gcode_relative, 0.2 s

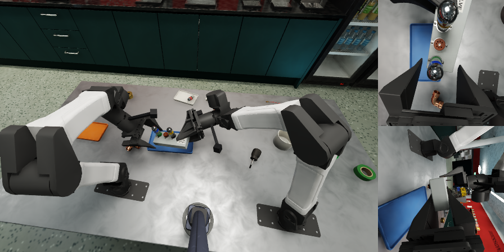R 225 102 983, -41 88 -24, -12 21 97, 24. L 230 197 968, 8 -52 -85, -99 6 -13, 75. Camera -86 13 1488, 60 11 -79, 18 -98 0

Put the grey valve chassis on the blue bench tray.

T1 G91 G1 X-0.4 Y-0.2 Z-0.2 A0.0 B0.0 C0.0 S13.6
T2 G91 G1 X-0.1 Y-0.7 Z0.0 A0.0 B-0.1 C-0.2 S50.3
